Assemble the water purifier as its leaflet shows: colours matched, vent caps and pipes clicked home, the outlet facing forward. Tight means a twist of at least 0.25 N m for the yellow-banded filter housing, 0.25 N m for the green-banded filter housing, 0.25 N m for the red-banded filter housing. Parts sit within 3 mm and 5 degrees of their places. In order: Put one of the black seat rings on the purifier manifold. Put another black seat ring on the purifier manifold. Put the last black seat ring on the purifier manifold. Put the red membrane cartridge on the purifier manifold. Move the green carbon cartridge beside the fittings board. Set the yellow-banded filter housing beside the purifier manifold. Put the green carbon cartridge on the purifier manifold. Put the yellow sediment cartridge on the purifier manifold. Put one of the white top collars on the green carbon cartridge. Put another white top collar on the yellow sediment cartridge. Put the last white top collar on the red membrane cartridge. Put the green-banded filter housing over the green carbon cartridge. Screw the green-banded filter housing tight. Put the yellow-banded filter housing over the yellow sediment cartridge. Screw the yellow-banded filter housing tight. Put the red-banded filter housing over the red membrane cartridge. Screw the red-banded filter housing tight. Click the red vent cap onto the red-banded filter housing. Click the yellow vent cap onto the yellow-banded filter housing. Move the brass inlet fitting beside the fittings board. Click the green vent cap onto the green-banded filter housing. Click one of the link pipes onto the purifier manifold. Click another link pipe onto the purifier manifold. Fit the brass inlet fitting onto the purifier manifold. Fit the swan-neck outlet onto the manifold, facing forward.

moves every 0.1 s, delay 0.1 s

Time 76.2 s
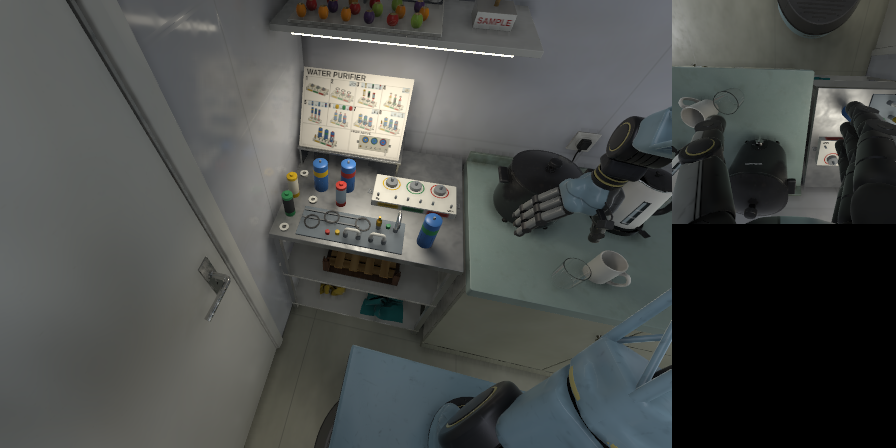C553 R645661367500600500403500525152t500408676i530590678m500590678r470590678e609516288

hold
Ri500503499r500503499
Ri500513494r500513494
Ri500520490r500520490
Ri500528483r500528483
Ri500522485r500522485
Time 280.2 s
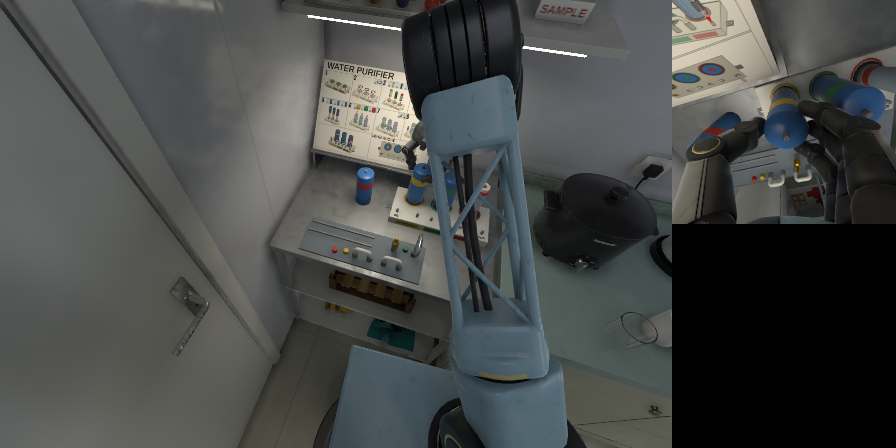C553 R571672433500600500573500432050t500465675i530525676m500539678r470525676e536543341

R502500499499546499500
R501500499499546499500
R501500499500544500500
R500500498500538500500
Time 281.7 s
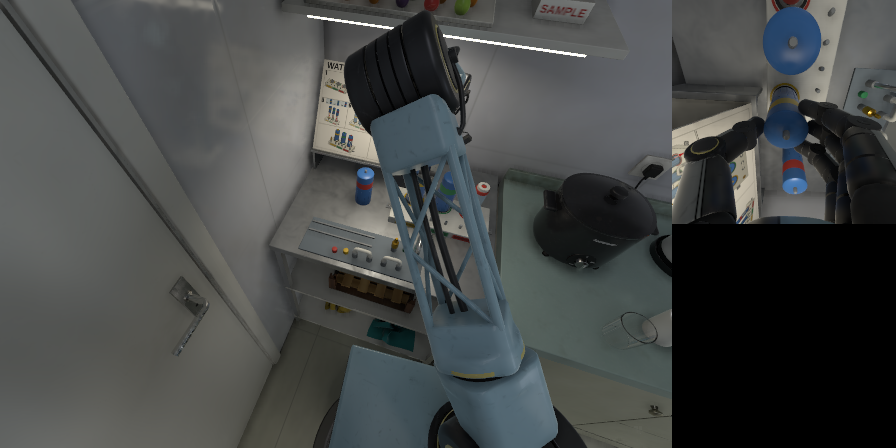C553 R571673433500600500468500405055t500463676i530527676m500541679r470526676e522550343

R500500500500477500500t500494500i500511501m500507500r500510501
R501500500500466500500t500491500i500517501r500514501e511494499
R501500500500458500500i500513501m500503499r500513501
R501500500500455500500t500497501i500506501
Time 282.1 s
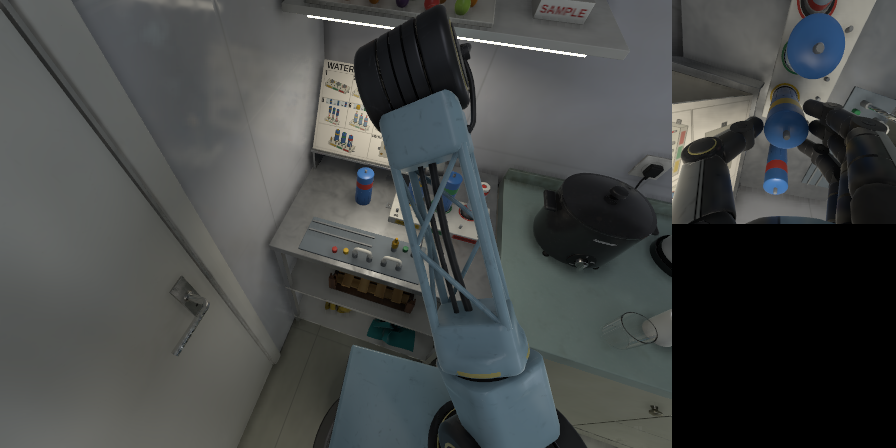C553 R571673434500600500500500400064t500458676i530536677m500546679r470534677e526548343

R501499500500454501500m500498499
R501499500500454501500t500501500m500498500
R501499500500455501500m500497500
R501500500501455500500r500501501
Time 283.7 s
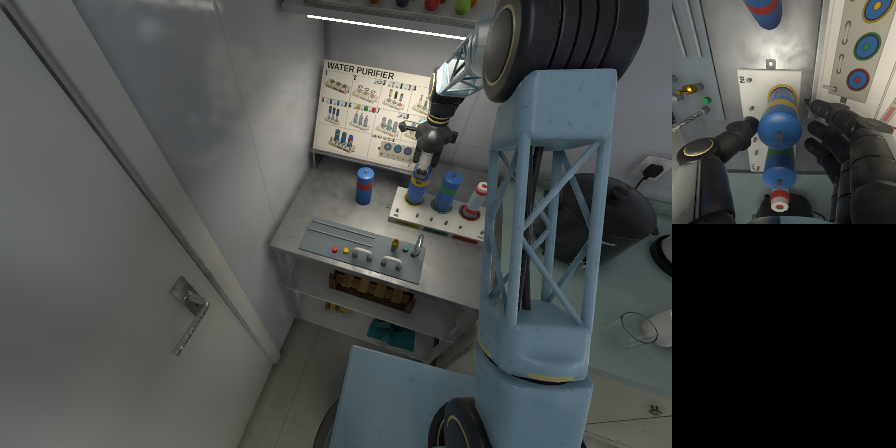C553 R571672434500600500527500596065t500454676i530542678m500543678r470542678e561538340

R500499500501453500500
R500500500501453500500e516500498
R500500500500453501500
R500500500499453501500t500502501
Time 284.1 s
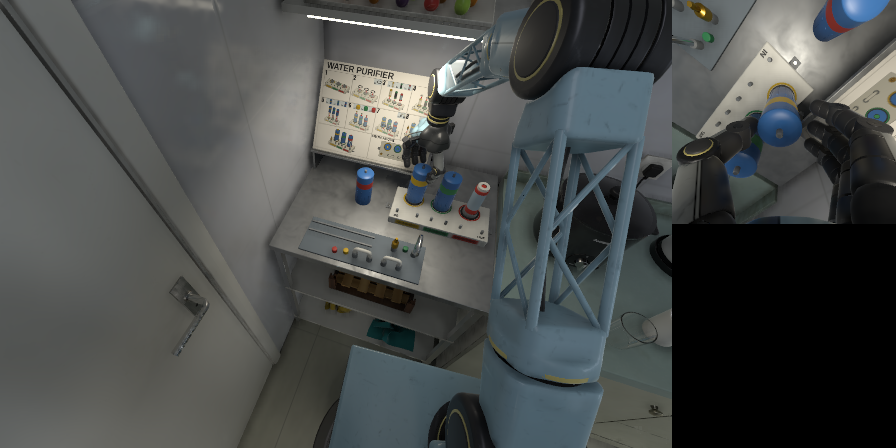C553 R571672434500600500455500590066t500454676i530542678m500543678r470542678e569538339

R500500499500452500500
R500500499500452500500t500501500
R500500499500453500500
R500500500500453501500
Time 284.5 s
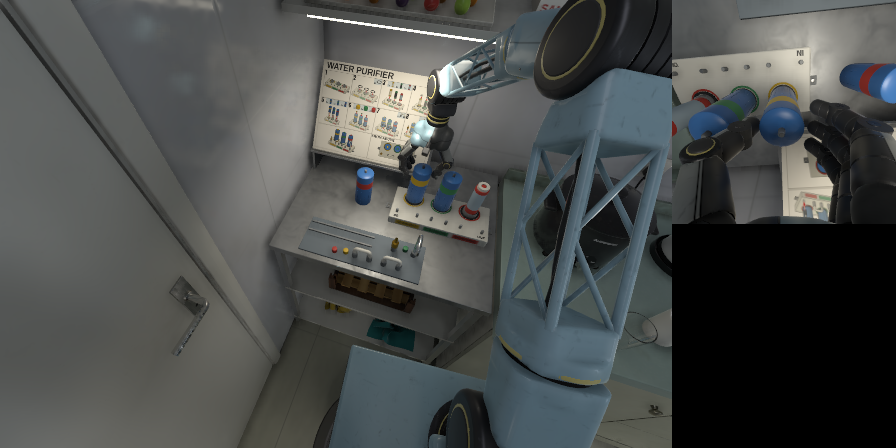C553 R571672434500600500407500537064t500456676i530542678m500543678r470542678e578539339

R499500499500453501500t500499500
R500500499500453501500
R501500499500453500500
R501499500501453500500
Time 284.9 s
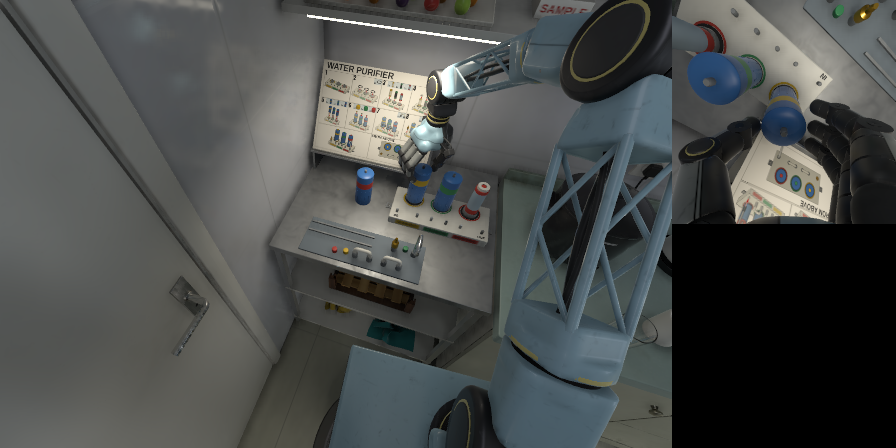C553 R571672434500600499406499466064t500456676i530542678m500543678r470542678e587541338

R500500500500454501500
R500500499500455501500
R501500500500455500500
R501499500500456500500
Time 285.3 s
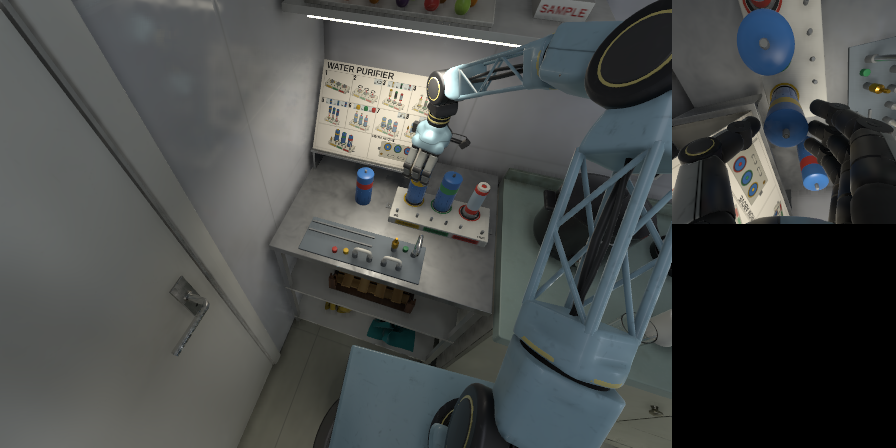C553 R571672433500600500451500413064t500455676i530542678m500543678r470542678e596544337

R500500500500462501500
R501500500500471501500
R500500499500484500500
hold
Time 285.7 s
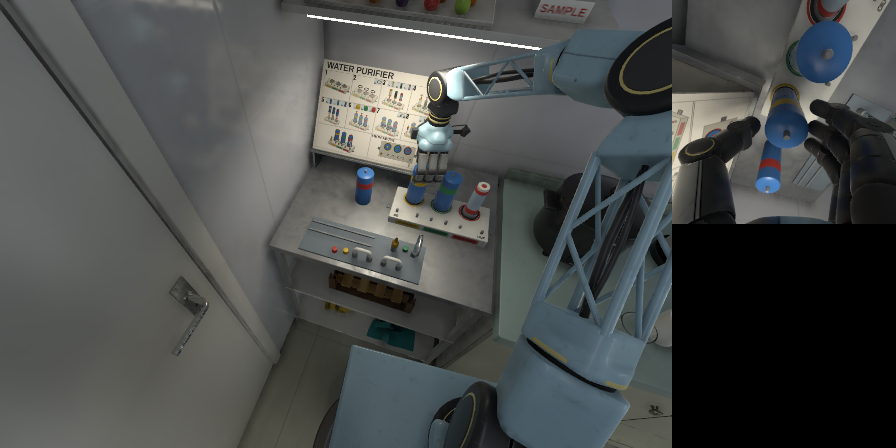C553 R572672434500600500507500400064t500455676i530542678m500543678r470542678e603547338

R500500500
hold
hold
hold
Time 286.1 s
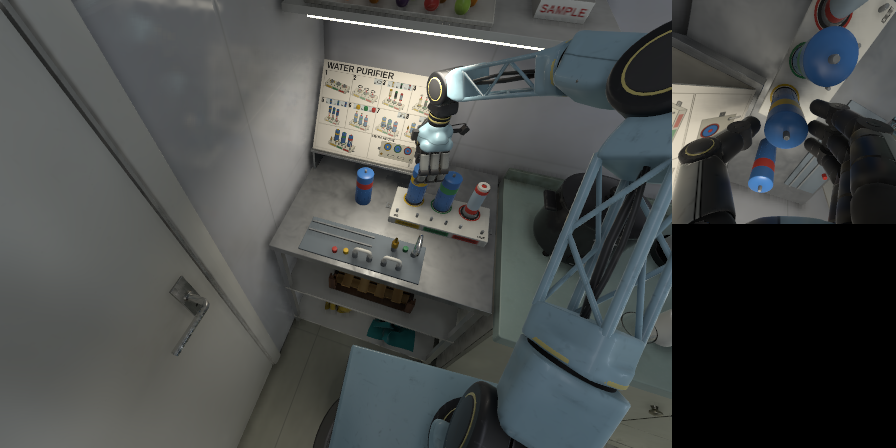C553 R572672433500600500511500401064t500455676i530542678m500543678r470542678e604548338

Rt500504500i500496500m500497500r500496500
R500500500t500507500i500493500m500493500r500493500
Rt500510500i500490500m500490500r500489500
R500500500500503500500t500510500i500495500m500501500r500494500
R500500500500512500500t500506500i500494500m500501500r500494500
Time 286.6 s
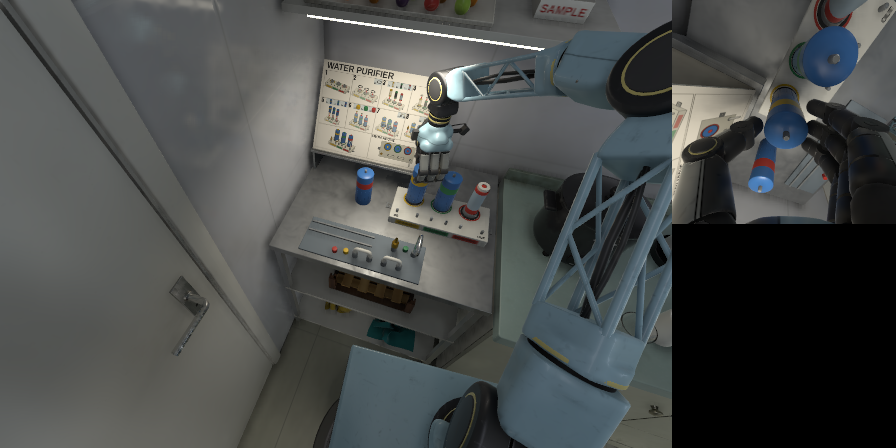C553 R572672433500600500511500401056t500461676i530536678m500540678r470536679e604548338

R499500500500522500500t500505498i500497499m500496499r500497499
R499500500500534500500t500516495i500491498m500487498r500492498
R500500500500542500500t500527490i500487496m500481496r500487496
R499500500500545500500t500530489i500487496m500479496r500486496
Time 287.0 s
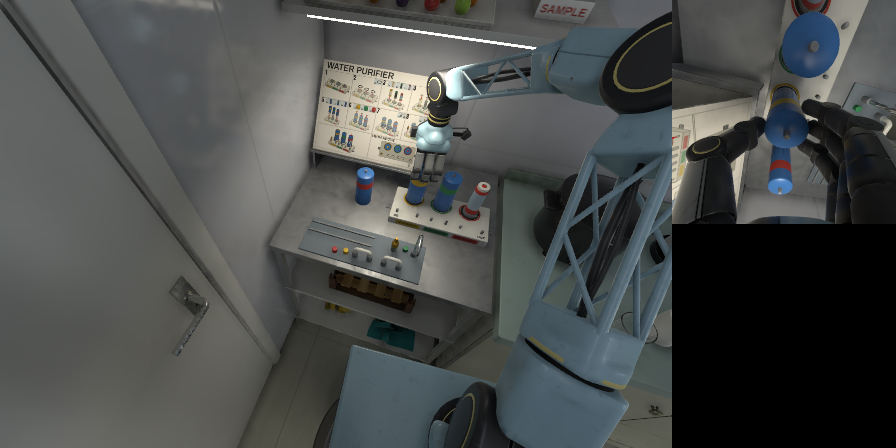C553 R571672434499600500478499402052t500465676i530530678m500540678r470530678e600546338

R499499499500546499500t500530489i500488497m500476495r500488497
R498499500500546499500t500528490i500489497m500477495r500490497
R497499500500546499500r500492498
R497499501500547500500t500527491i500491497m500478495r500493498
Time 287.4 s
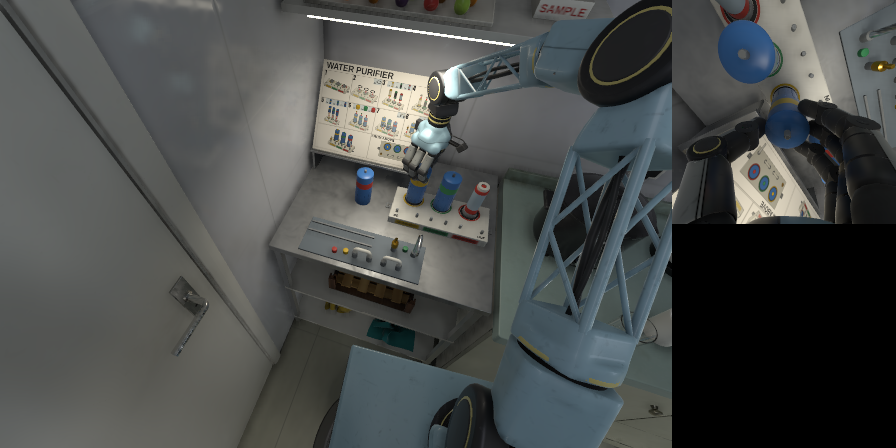C553 R572672434500600499421499439050t500466675i530526677m500540678r470525676e592542338

R497499502500548500500t500526492i500491498m500479496
R496499502500548499500t500525492i500492498r500494499
R495499503500547499500
R496499504501547499500m500480496r500495499
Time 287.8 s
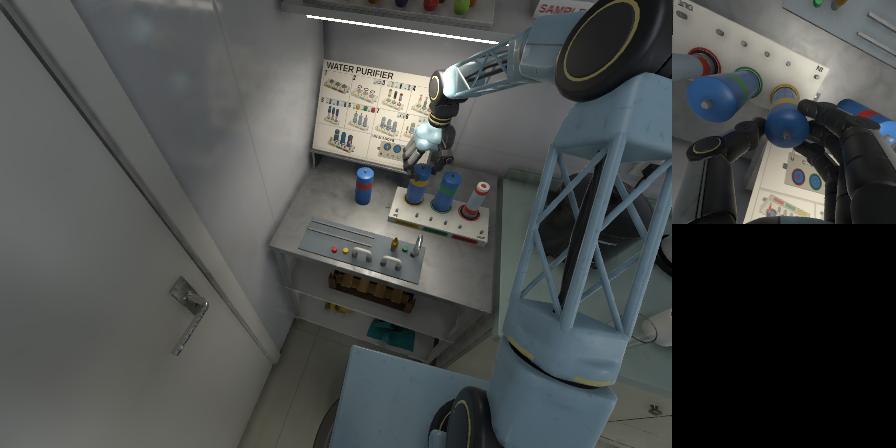C553 R572673433499600499400499508051t500466675i530526677m500540678r470524676e583540338

R497500505501548499500t500525492i500494498m500482496r500496499
R497500505500548499500t500524493m500483497r500497499
R497500506500547500500m500485497r500496498
R498500506501547500500t500524493r500496499
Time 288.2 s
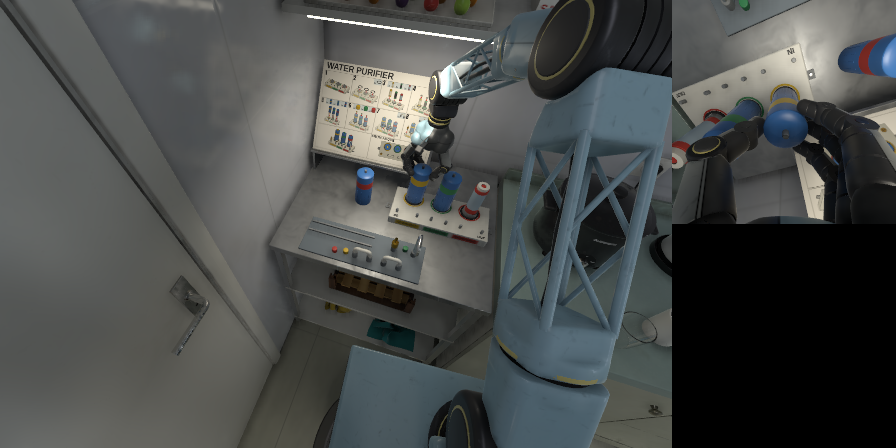C553 R572673433500600499431501572051t500464676i530525677m500538678r470523676e574538339

R499500506501548499500i500496499m500486498
R499500506501548499500
R499500506501547500500
R500500506501547500500
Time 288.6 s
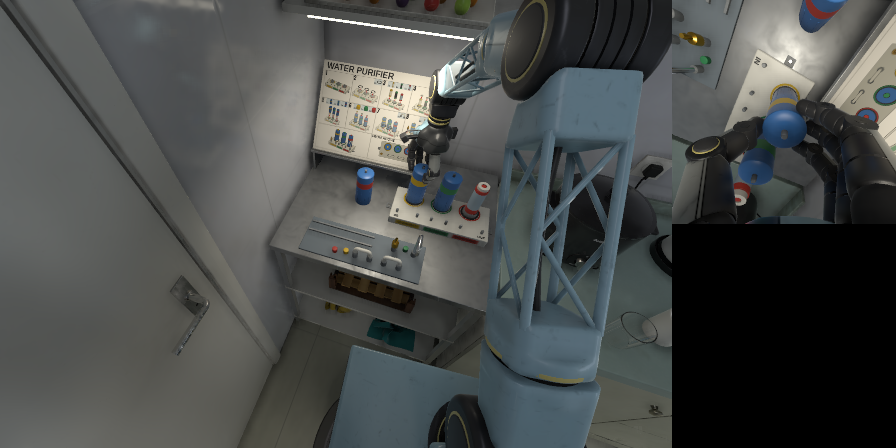C553 R572673433500600499497501600051t500463676i530524676m500537678r470522676e565537339

R501500506500548499500
R501500506500548499500t500524493m500488498r500498499
R501500505501548499500i500497499
R502500505501548499500t500523493
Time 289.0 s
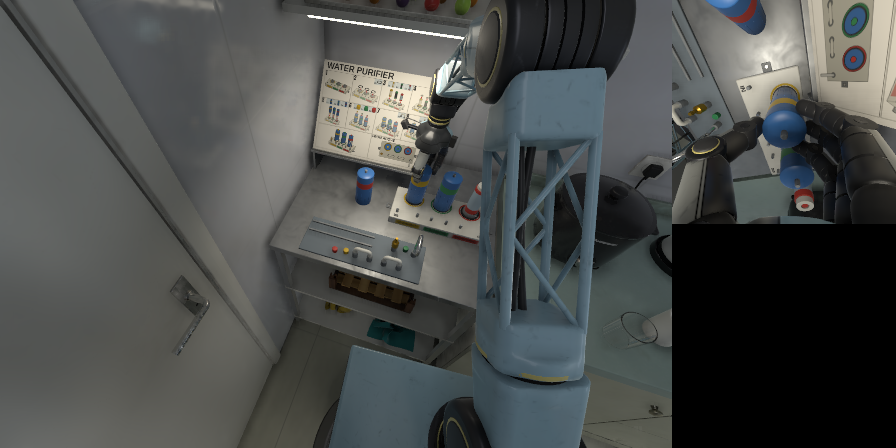C553 R572673433499600499564501577051t500463676i530524676m500537678r470522676e557538340

R502500505501547499500e476505504
R502500505500547499500
R502500504500548499500
R503500504500548499500
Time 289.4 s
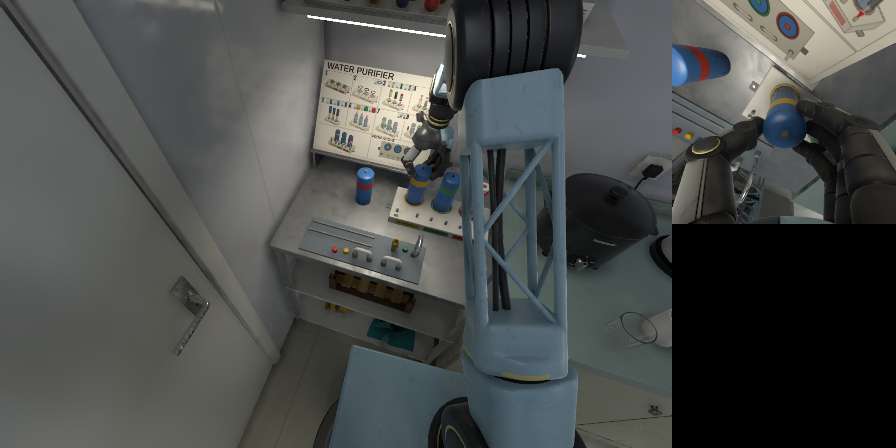C553 R571673433499600499599501515051t500464676i530524676m500538678r470523676e547540341

R503500503501547499500
R503500503501546499500t500523493i500495499m500485497r500495498
R503500502500546499500
R503500502500546500500
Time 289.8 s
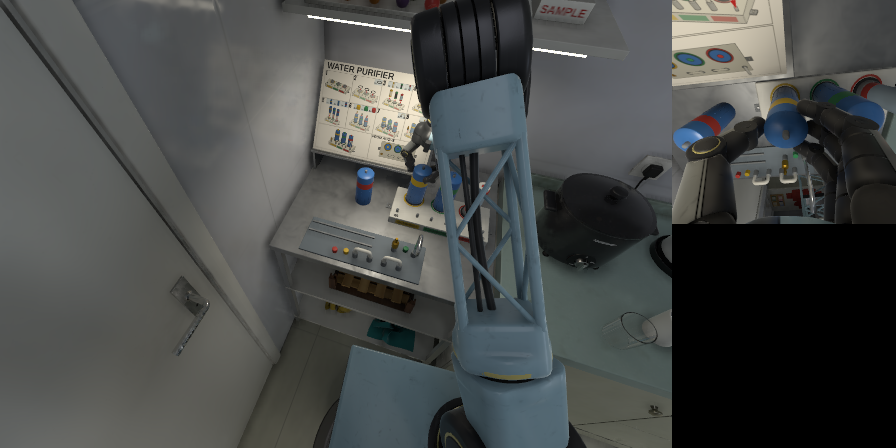C553 R571673433500600500584500446051t500465676i530525677m500539678r470524677e538542341

R503500501500546500500
R503500500500546499500
R502500500500545499500
R502500500500544500500
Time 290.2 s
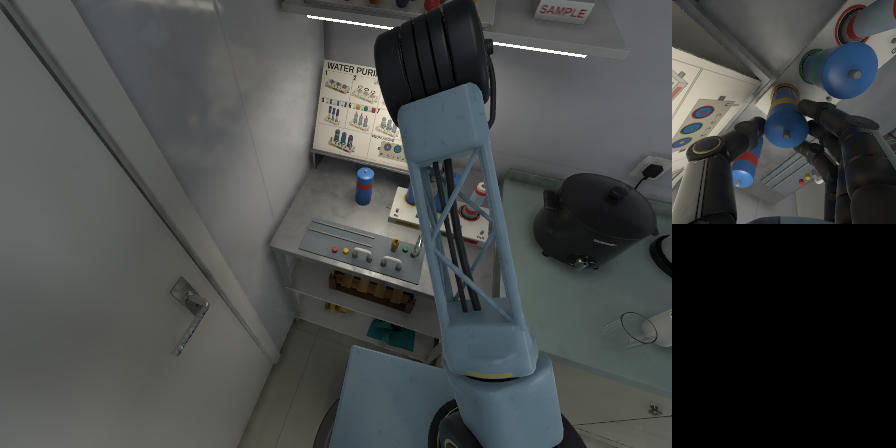C553 R571673433500600500529500404051t500465676i530525677m500539678r470524677e529546342

R501500500500538500500t500521494i500494498
R501500500500529500500
R500500500500516500500
hold
